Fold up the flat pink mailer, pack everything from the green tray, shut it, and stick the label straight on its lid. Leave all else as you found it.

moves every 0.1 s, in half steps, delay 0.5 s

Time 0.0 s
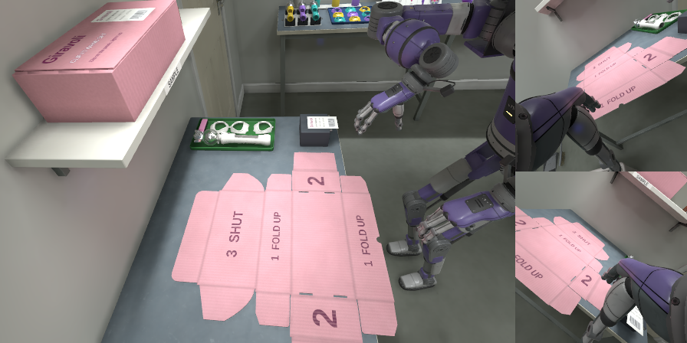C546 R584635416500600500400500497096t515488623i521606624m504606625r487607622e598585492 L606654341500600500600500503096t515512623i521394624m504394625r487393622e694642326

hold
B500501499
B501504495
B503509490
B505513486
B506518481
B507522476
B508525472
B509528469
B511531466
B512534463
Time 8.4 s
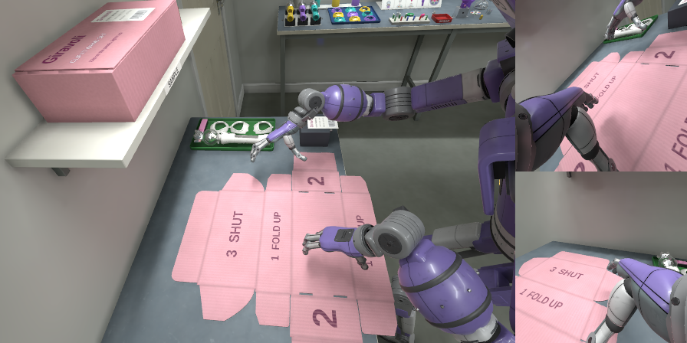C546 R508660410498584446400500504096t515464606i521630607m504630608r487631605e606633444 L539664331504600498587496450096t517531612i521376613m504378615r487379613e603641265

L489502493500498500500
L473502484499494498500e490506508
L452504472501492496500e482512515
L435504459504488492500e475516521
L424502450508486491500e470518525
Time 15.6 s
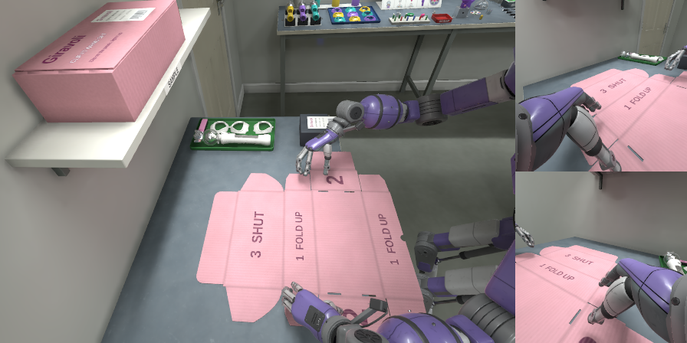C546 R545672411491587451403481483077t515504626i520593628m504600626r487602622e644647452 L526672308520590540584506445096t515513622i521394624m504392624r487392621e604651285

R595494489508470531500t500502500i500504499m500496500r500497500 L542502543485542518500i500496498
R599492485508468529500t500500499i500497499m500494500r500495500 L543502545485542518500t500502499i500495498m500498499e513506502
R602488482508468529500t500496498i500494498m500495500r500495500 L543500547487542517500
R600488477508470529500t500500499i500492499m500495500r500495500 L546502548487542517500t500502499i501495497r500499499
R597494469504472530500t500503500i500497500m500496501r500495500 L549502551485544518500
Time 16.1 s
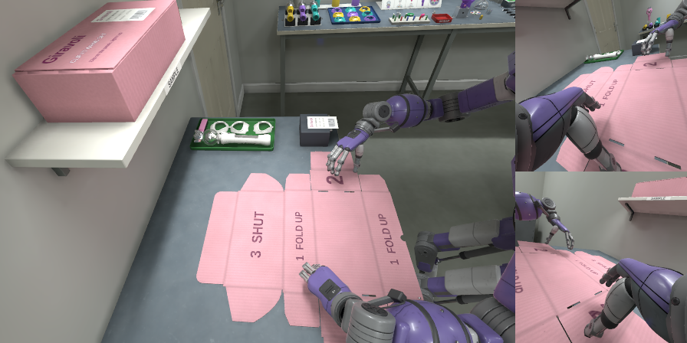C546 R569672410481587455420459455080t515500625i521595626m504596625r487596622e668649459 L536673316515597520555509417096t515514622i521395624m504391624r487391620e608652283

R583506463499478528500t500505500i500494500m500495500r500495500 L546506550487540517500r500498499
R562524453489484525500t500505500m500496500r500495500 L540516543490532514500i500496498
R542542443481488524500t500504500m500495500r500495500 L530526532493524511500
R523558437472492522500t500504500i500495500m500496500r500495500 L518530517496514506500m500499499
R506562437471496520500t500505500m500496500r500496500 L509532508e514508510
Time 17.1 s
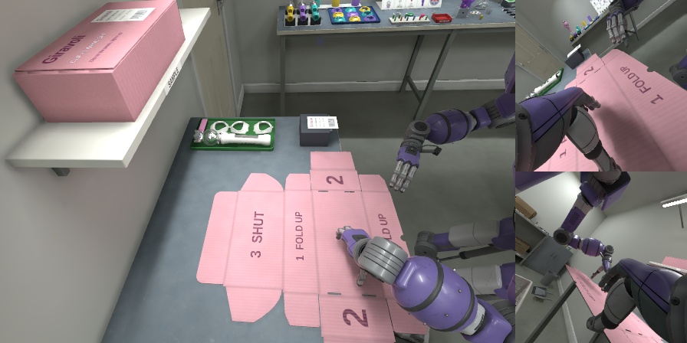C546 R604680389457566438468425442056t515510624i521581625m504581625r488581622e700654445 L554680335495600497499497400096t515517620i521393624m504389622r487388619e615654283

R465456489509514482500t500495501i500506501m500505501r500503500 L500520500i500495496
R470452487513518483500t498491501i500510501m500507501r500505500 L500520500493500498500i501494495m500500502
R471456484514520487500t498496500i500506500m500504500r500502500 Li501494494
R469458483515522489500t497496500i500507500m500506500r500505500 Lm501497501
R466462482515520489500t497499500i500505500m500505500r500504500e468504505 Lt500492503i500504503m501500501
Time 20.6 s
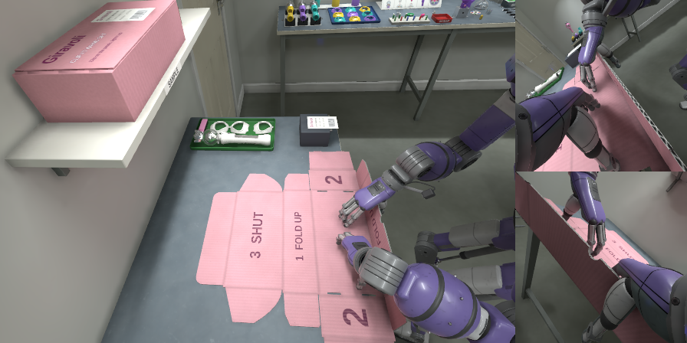C546 R570683369494600499404494473096t516492624i521606624m505601625r487607622e653664415 L553677328497600498503498400096t515509623i521393623m504391623r487388619e616652280

Rm499504500 L491498444524432477500t500502499i500499499r500499499
Rm499501500 L495502453525432479500t500501499
Rm500498501 L498504456526432478500
R499520504m500496501 L505506458528432478500
Rm500494502 L516510467535436478500t500499500r501501501
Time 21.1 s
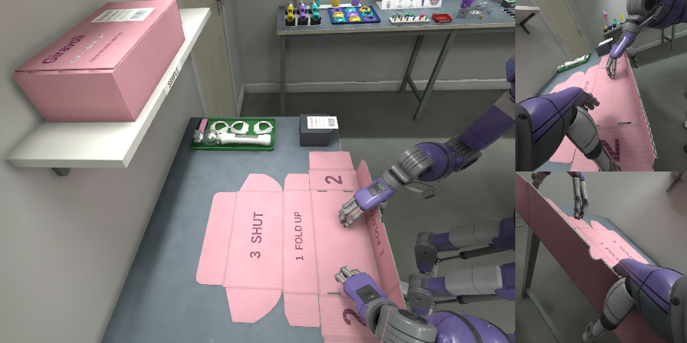C546 R570683369495600499404494473096t516492624i521606624m503612625r487607622e653664415 L551670302516598514545506411096t515518620i521388621m504387622r487387618e620647273

Rm500492502 L535514480543444477500t500490503i500505502m500503501e554530547
Rm500491502 L541518503547454478500t500498502i500503502m500502502r500502502
Rt501500500m500490503 L524520540543468483500t500490503i500505502m500504501r500502501
Rm500488503 L492518564530480490500t500505499i500498500m500500501
Rm501487503 L456510564515488495500t500503499i500499500
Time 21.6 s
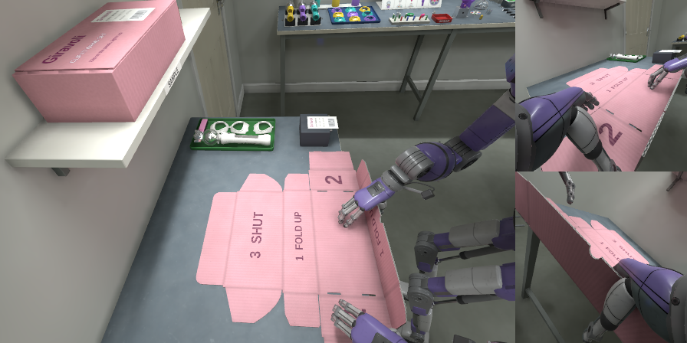C546 R570684369495600499404495473096t515493624i521606624m503614624r487607622e653664415 L552671292515586549589510456096t515518619i521387620m504387622r487387618e631652278

Rm501485503 L440504559504490499500t500504499i500498499m500499500r500503502
Rm501484503 L442502566494488502500i500501500r500500501e483512525
Ri499500500m501484503 L460502575490488501500m500501500e511504513
Rm500483503 L484502577488488502500r500499499e533496497
Rm500482503 L506502572490490501500t502498501e545490489
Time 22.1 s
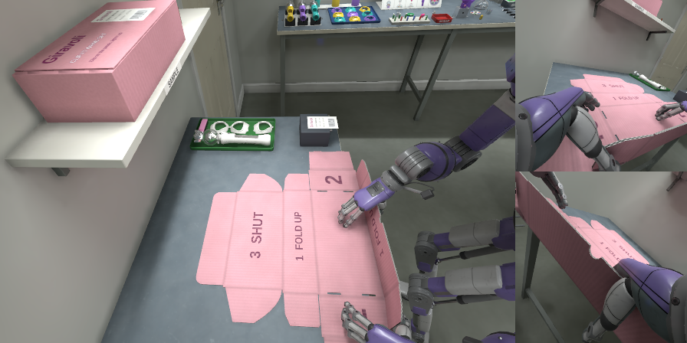C546 R569684369495600499404495473096t516493624i521606624m503613624r487607622e653664415 L554674302508564577599506485096t515516621i521389622m504389623r488389619e638660292

Rm500481503 L516502573492492503500t503499501e548486486
Rm501480504 L516502560494494502500t504500501e538486487
Rm501480504 L509502533e521492493
Ri501500500m501480503
Rm500480503
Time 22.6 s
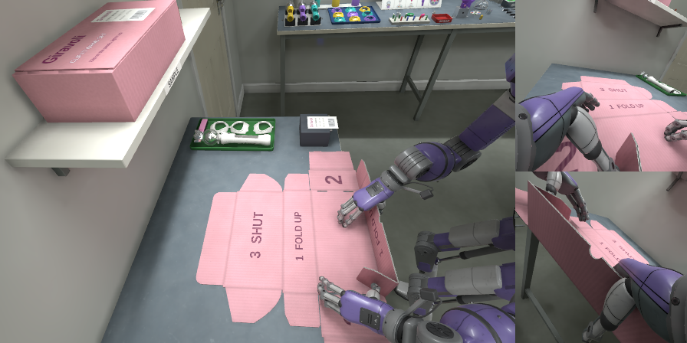C546 R569684369495600499404495473096t516493624i521606624m504612624r487607622e653664415 L546674320500569572600506494096t513516621i521390622m504390623r488390620e641660293

Rm500480503 Lt501501499
Rm500479503 Lt500502499
hold
Rm500478503 L497502499t500502499
Rt499500500 Lt499502499
L500502500
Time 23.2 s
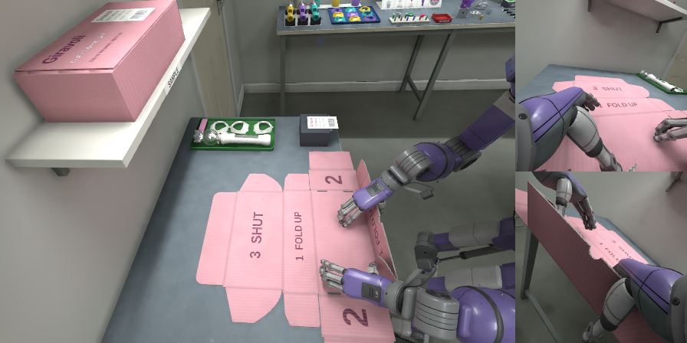C546 R569683369494600499404494473096t516493624i521605625m504609625r487607622e653664415 L548674328498571570600507496096t516515622i521390622m504390623r488389620e646658291

Rm501477502 L500502500t499502499
Lt499502499
hold
Lt499502499
hold
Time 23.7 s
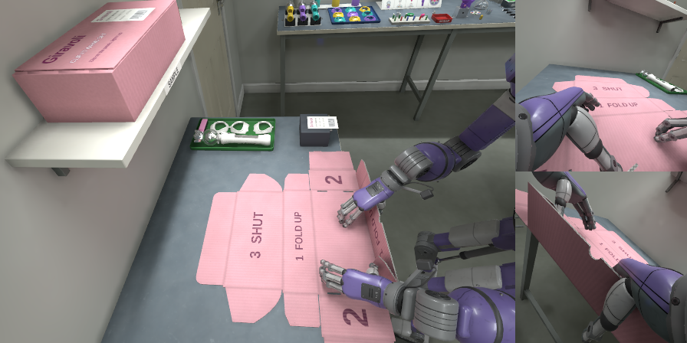C546 R569683369494600499404494473096t515492624i521605625m504608625r487607622e653664415 L548674328498571570600507496096t516516621i521390622m504390623r488389620e646658291

hold
Lt499501500
Rt501500500m500484503
Rm501486503
Rm501488503
R508524504503500484500 L497502499
Rm501490502 L469500470506500498500
R506526504502500487500t499503501i500498501m501486502r500496500 L435496433513500500500t500499500m500501500r500501501
R503528503503500497500t499501500i499500500m501489502r500499500 L430490401515496506500t500496501
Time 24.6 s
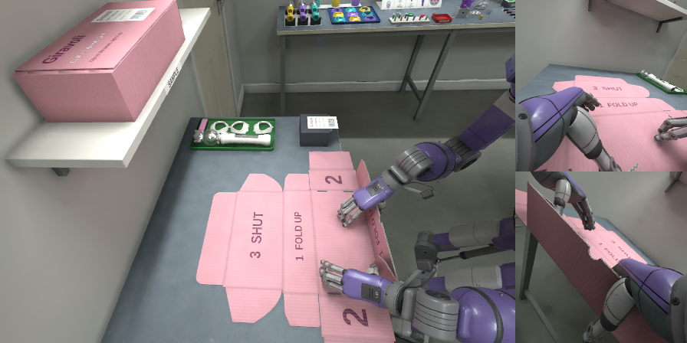C546 R569683369493600499404493473095t516492623i521605625m504601626r487607622e653664415 L548674328498571570600507496096t515516621i521390622m504390623r488389620e646658291

R501532504505500509500t499503500i500498500m501487501r500497500 L452486383511490513500t500487504i500505502m500504501r500502501
R502532506505500515500t500501500m501490501r500499500 L469482378510486516500t501476504i500512503m500507501e480492484
R500530506505502520500t500502501i500498501m501490501r500497500 L474480374508486518500t500501500i500501501m500502501r500502501e475494488
R496526506503502522500m500492501r500499500 L473480376508486518500t500503499i500499499
R495526504504500524500t499503502i500498501m500493500r500497500 L475482376510484516500t500506500i500501501m500505501r500509501
R493526504505500526500i500498500m500497499r500498500 L475486376511484515500t500504500i500501501m500501501r500502500
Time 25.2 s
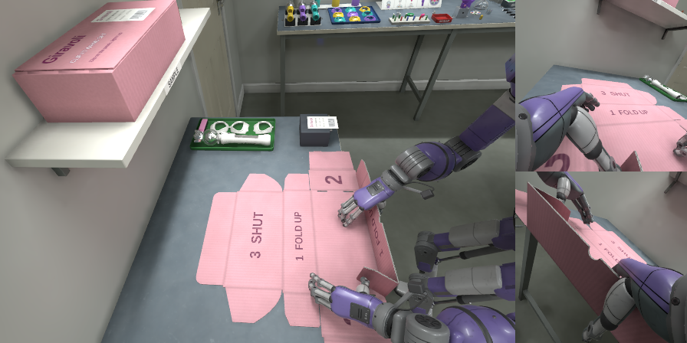C546 R568683369490599500404490473092t516494624i521604625m504599626r487604622e656664416 L537673313495565576600509498096t515514621i521390622m504391623r488390620e635656285

R491526505505502526500t499504501i500497500r500497500 L475494377511482513500t500506499i500496500m500501501
R489526506505502528500m499502499 L476498379513480513500t500503499i500499500r500498500
R489526506505502528500m499504500 L475502382512482511500i500501501
R489526506504502518500m499506500 L468528424510490503500
R489524506504502507500m499507500 L460560476504500494500
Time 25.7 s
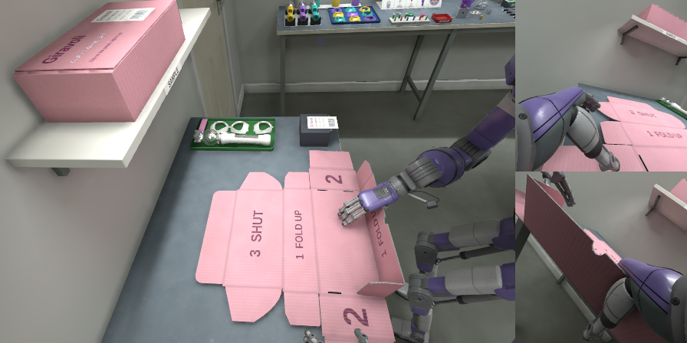C546 R567685369465594501410467473086t515495625i521601626m505591627r487601622e666666418 L530667281476556579596524513096t515507624i521396624m504397625r488396622e626653280

Rt500502501m499507501 L455578511502508489500
Rt499501501m500507501 L469556544503514490500
Rm500505500 L485528568503520490500
Rt500501500m500501500r500498500 L500502570499524479500t500502500i500498500m500498500r500498500
Rt500512502i500494501m500495500r500494500 L503486558496528463500t500500501i501500500m500500499r500499500
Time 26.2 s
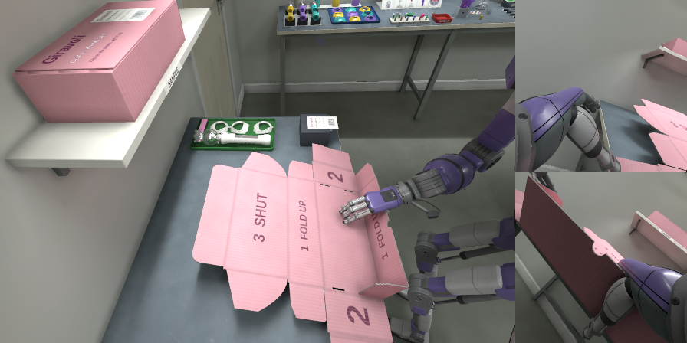C546 R566685369445584502419448473084t515497625i521598626m504592625r487599622e674667416 L523669255461544581591530527096t515511623i521396625m504396626r488395622e610645273

Rt500523503i500487502m500491500 L506482542493528454500t500504498i500496498m500495498r500495498
Rt501529502i500484502m501489500 L505480534492528452500t501500500i500499500m500499500r500499500
R492524507503502497500t500519501i500489501m501492500 L507482533491526455500t501507497i500492496m500494498r500494497
Rt500508501i500495501m500498501 L507482538492526458500t501501500i500497499m500500501r500500501
Rt499500500i500499500m500502500 L510490549491524467500t501507495i500493496m500495497r500495497
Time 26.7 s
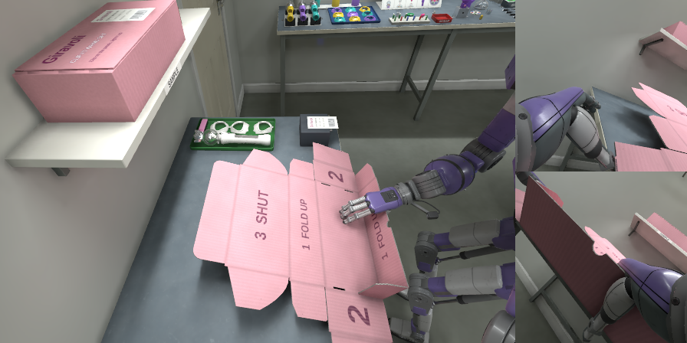C546 R566685369445583503419448472089t515495625i521598626m504599625r488598622e674667416 L519677268481547586598518512096t515512623i521395624m504395626r488394622e605644274

Rt499496500i500502500m500503500 L511492562490524476500t501503498i500500499m500500499r500501500
Rt499495499i500503499m500504500 L514496573487522481500t502510493i500495496m500494496r500495496
Rt500494499i500504499m500504500 L516494577490520489500t502506497i500501500m500502501r500502501
Rt500496499i500504499 L519490568497514503500t503509493i500493496m500496498r500496498
Rt500497499i500504499 L521480550504506518500t502504497i500496497m500499500r500499500
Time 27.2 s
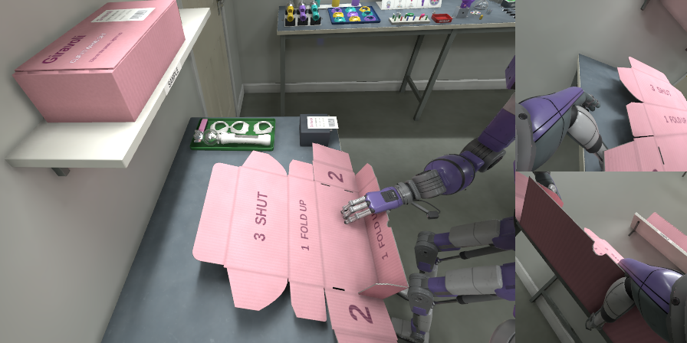C546 R566685369445584503419448472069t516506627i521591627m504590625r488593622e674667416 L524672278523553582597478488096t514516621i521391623m504391624r488390620e600636269

Rt499498500 L524476532508498525500t501497501m500498499
Rt499499500i500502500m500503501 L522474520512496528500t501493504i501498498m500502501r500502501
Rt499499500 L527472524517498537500t501489507i501502500
Rt500501500i500501500 L532472531517500543500t502482506i500508501m500507501r500499499
Rt500504501i500499500m500502501 L529480536513506538500t503472507i500512502m500509501
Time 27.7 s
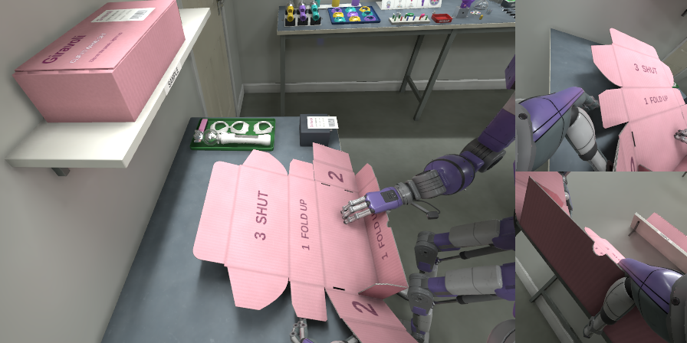C546 R566685369445583503419448472083t516497625i521595626m504593625r488593622e674667416 L529669295540557572592470474096t514526615i520392623m504388622r487387618e605640270

Rt500508502i500497501m500501501 L522490539507512527500t504480504i501506500m500506500
Rt500506502i500498501 L511498539501516516500t502492502i501500499m500499500
Rt500503501i500499500m500502501 L507504538499518509500t500510498i502492498m500495500r500501501
Rt499503501i500499500 L501510535495518504500t500523494i501484494m500488497r500497498
Rt499507501i500497500m500500501 L499514534494518500500t501520495i502492498m500497500r500503502
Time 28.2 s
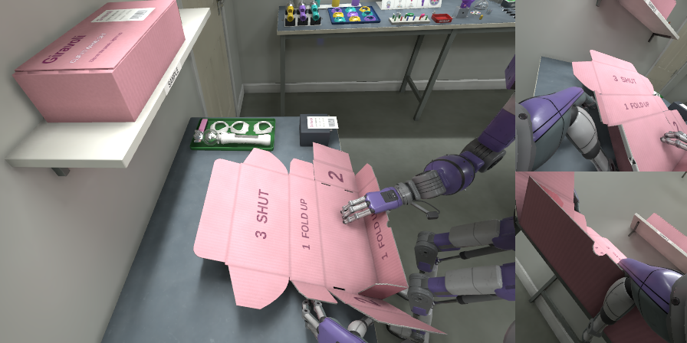C546 R566685369444583503420447472088t515492624i521598626m504593624r488593622e674667416 L537662303521557579596502473096t513513621i519396624m504391622r487387618e620650277

L496518533490520495500t502517493i501489495m500494497r500498499
L495520534487520492500t503510495i501496498m500496498
R490524508t499504500m500501500 L495522534486520490500t503511491i500491494m500490493r500492494
Rt499499500i500501500m500502500 L494520527489518491500t502507494i500497497m500496497r500494496
Rt500497500i500502500 L494510508496506495500t500506493i500495496m500495496r500492494
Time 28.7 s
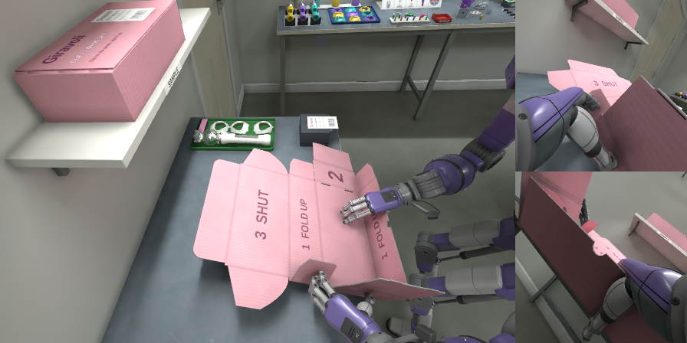C546 R566685369445583503419448472085t516494625i521596626m504593625r488593622e674667416 L540662312525561575590513459096t513514621i520390621m504388622r487385617e619651279

Rt500496500i500503500m500502500 L495498491504492501500t502500499i500501500m500501501r499498499
Rt500497498i500503499m500504500r500506500 L493490479508484504500t501497503r498501501
Rm500504500 L494486477510482503500t501494506i500503503m500504504r498505504
Ri501502499m500505500 L494488477510482503500t501490508i500503503m500504503r499505504
Rt499500499 L494488477510482503500t501489507m500505503r499505504
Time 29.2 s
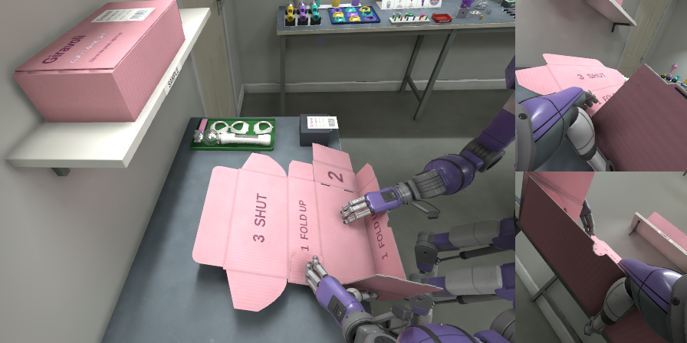C546 R566685369446584503419449472080t515499626i521595626m504594625r488593622e673667416 L541666318540566564583504444096t514532610i521381616m504380616r489380613e612649277

L492488477509482501500t502492505i500501500m500501500r500505503
Rt499501500m499502500 L492492482506486498500t502485506i499512504m500507502
Rt499501500 L493498492504492499500t503465508i499525507m500514503r500502501
Lt505448506i499534507m500520504
Rt499501501m500500501 L496502501t505453502i499527505
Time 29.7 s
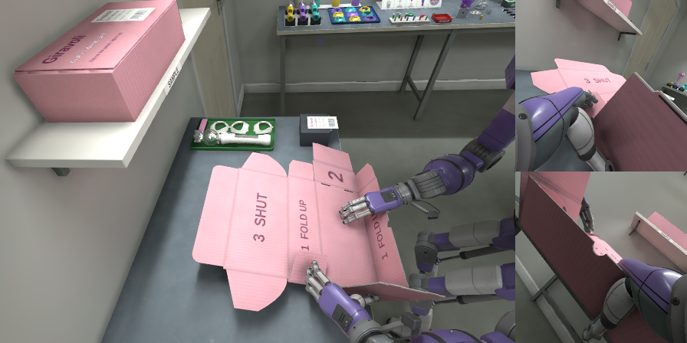C546 R566685369446584503419448472089t516494624i521598625m504599625r487599622e673667416 L540662313528562574589511456096t513527615i521383618m504383619r488382615e618651278

R496502501500500500500i499500500 Lt503464496
Lt501479495
Rm500499500 Lt500490497i500502500
R497510503 Lt501488495i500528492m500520499r500528504
Lt504476485i500536488m500536495r500534504
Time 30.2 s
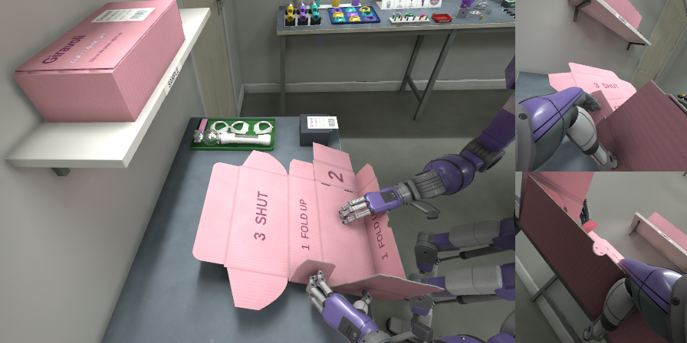C546 R566685369445584503419448472089t515495623i521599625m504600625r487599622e673667416 L539660311522558578593513464066t515487625i520412625m504400623r488386618e619652279

Rt500502501m500499500 Lt504479488i500533490m500534496r500535502
Lt505487494i500525493m501521498r500523500
Lt506500501i500515496m501511499r500519500
Rt500502500 L503504501t505509505i500508498m500507500r500513500
R497512503t500502500 Lt504516506i500503499m500503500
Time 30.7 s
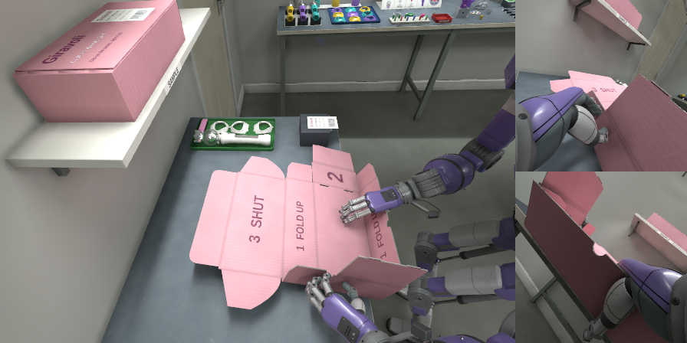C546 R566684369445584502419448472090t515494624i520599625m504599626r487599622e673667416 L538660311522558578593513464024t514459620i520425626m504415624r488400621e619651279

R496520508506504498500t500502500 L504502501499498498500t504522507i500498500m500500501
R498528511 L501502497501494496500t504521507i500496501m500497501r500499500
L494502487503486490500t503526506i500483503m500484503r499485503
L478504478504478482500t502507502i500493501m500495501r500494500
L461514473501474466500t501508500i500490500m500492500r500489499
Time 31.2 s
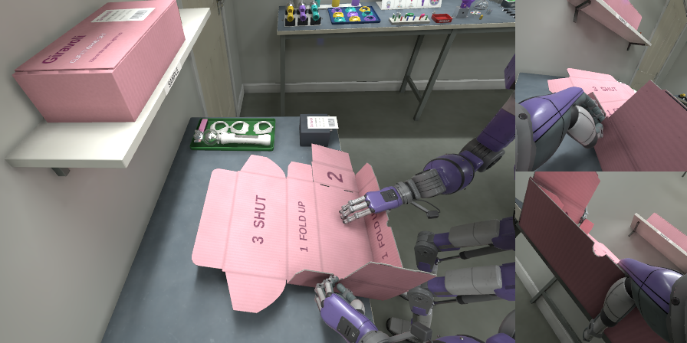C546 R566684369445584502420448472089t515495625i520599625m504599626r487599622e674667416 L538660310522559578593513464000t511453616i521439624m504436624r488436622e619651278

L454524476497474453500t502497499i500501499m500502499r501500498
Rt500500499 L458528489493482456500t502504500i500494500m500495500r500493499
L468528500493492467500t502501500i500498500m500498500r500497500
Rm500498500 L475528506493500473500t502508500i500492500m500492500r500492500
Rt500499500 L479526512491506480500t501504500i500498500m500498500r500498500
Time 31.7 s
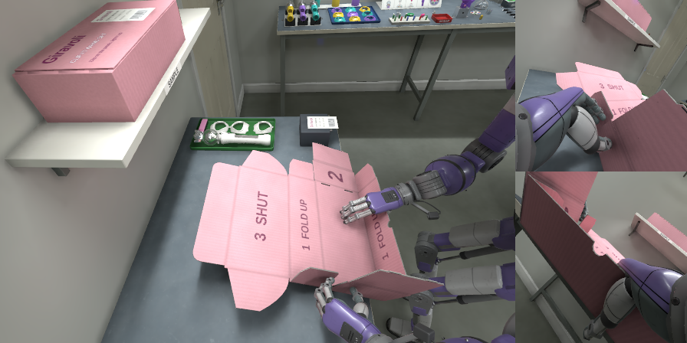C546 R566685369445584503419448472088t515496625i520599625m504600625r487599622e674667416 L536660307518556581597504475038t514481625i521428626m504427626r487429623e619650277

L481522519489518487500t501509500i500493500m500493500r500493500
Rt500500501 L486516528487530494500t501505500i500498500m500498500r500498500
L491510537484544503500t502510500i500492500m500492500r500492500
L496506537484548510500t502514499i499489500m500489500r500489500
L498502524490532508500t503520499i499484500m500484500r500484500
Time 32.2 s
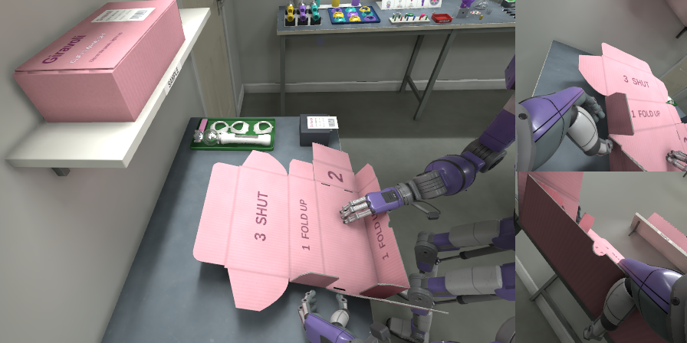C546 R566685369445583503419448472088t515496624i520599625m504599625r487599622e674667416 L528667306529552580595471485049t515485624i521422625m504421625r488421622e608644273

R492522509503502497500i501500500m500497501 Lt503524496i500481499m500483500r500484500
L499502503t503524493i501478495m500482498r500483498
Rt500502501 Lt503521489i502476490m500482494r500483495
Lt502517488i502475484m500482490r500482491
Ri500499501 Lt502512489i501480485r500487492
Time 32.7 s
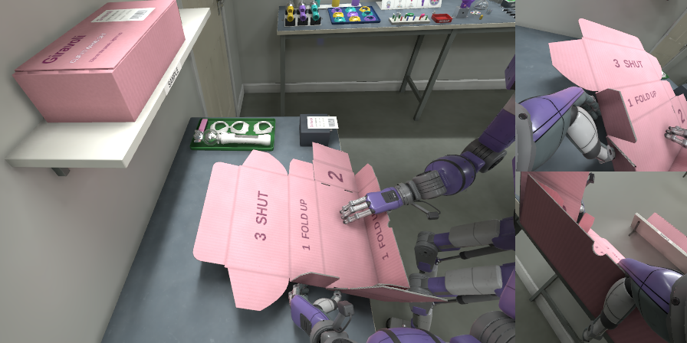C546 R566685369445583503419448472090t515494624i520599625m504599625r487599622e675667416 L527670312552561560585467459073t514499624i520411626m504411626r487410622e595638274

Lt499505493i501486487
Rt499502500i500499500 Lt500501498i501495494m500498499
Rm501495501 Lt499492505i500511506m500502501
Lt500477513i500522512m500508502
R494522508502502493500t499500500i500501500m501497501r500501500 L494500500501500502500t501461517i499532514m500515504r500501501
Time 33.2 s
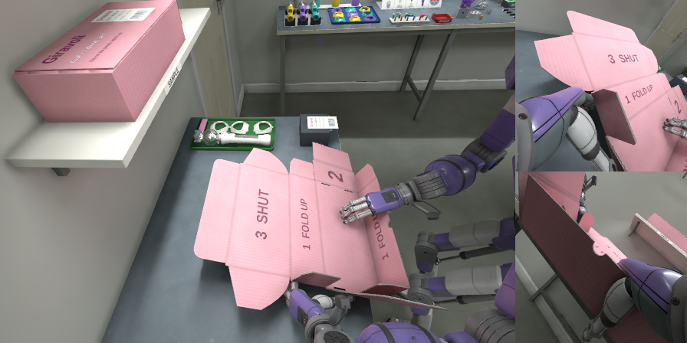C546 R566685369445583504420448472090t515494625i521599625m504600625r487599622e675667416 L527670313553562558585468458096t517532612i521376615m504383619r487383616e595638275

R494522508502502480500t499499500m501497501 L496504499504502501500t502464513i499526509
R496522508500502470500t500497500i500503500m501498501r500503500 L496506499508504499500t502478507i500515505m500506502r500502502
R498522507500502464500m501498501 L496506499510504499500t501492502i501502501m500500501
R501522508499500460500t500497500i500503500m501499502r500503500 L497504499509504497500t501501499i502495500m500496500
R503522508500500458500t500498499 L499502498509504497500t501510497i502491498m500494499
